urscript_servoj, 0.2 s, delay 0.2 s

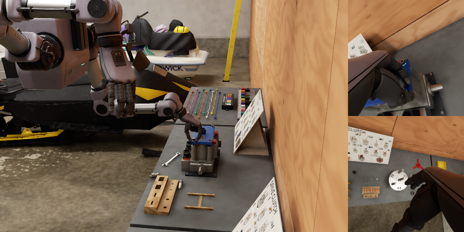R joints 1 118 97 -71 82 -137, 377 -460 1454, -40 23 -89, 71 -54 -45, 96, tips 15 -12 123, 26 105 124, 5 106 125, -16 106 122, -40 102 103. L joints 0 14 93 3 -58 22, 486 379 989, 0 -3 -100, -95 -30 0, 15, tips 16 -32 124, 22 -61 125, 5 -62 124, -11 -41 61, -27 -38 56. Torso joints 698. Base. Camera 694 -1420 1753, -16 93 -33, 99 16 -2
servoj([0.0124, 2.0639, 1.6968, -1.2317, 1.4312, -2.3965]) # right
rq_move(0) # right
set_thumb([0.015, -0.012, 0.123]) # right
set_index([0.026, 0.105, 0.124]) # right
set_middle([0.005, 0.106, 0.125]) # right
set_ring([-0.016, 0.106, 0.122]) # right
set_little([-0.040, 0.102, 0.103]) # right
servoj([0.0011, 0.2471, 1.6234, 0.0449, -1.0088, 0.3806]) # left
rq_move(216) # left
set_thumb([0.016, -0.032, 0.124]) # left
set_index([0.022, -0.061, 0.125]) # left
set_middle([0.005, -0.062, 0.124]) # left
set_ring([-0.011, -0.041, 0.061]) # left
set_little([-0.027, -0.038, 0.056]) # left
set_torso([0.698])
set_base([0.000, 0.000, 0.0000])

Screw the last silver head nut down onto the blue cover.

servoj([0.0120, 2.0636, 1.6984, -1.2311, 1.4305, -2.3951]) # right
servoj([0.1637, 0.0636, 1.3864, -0.5533, -1.3370, 1.2949]) # left
rq_move(213) # left
set_thumb([0.015, -0.032, 0.124]) # left
set_index([0.022, -0.062, 0.125]) # left
set_middle([0.005, -0.062, 0.125]) # left
set_ring([-0.011, -0.041, 0.064]) # left
set_little([-0.027, -0.038, 0.058]) # left
set_base([0.000, 0.001, 0.0029])
